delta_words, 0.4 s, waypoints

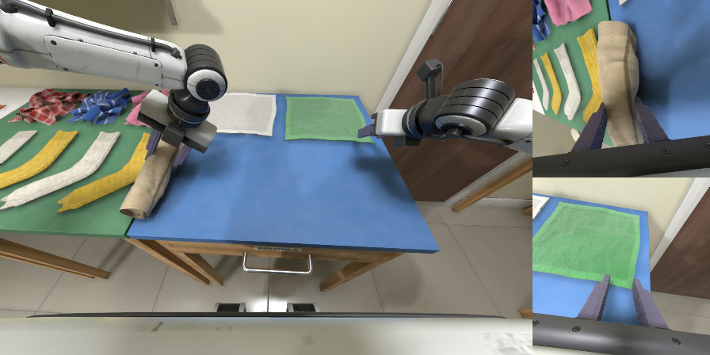R 297 325 417, 3 71 70, 100 0 -4, 41. L -255 325 309, -62 79 3, 78 62 -5, 46. Base. Head 0 52. Camera 1177, 0 78 62, 100 0 0

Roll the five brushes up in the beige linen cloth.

L right 19 down 11 near 1 tipaway 0 close 10 B500500500 E501500
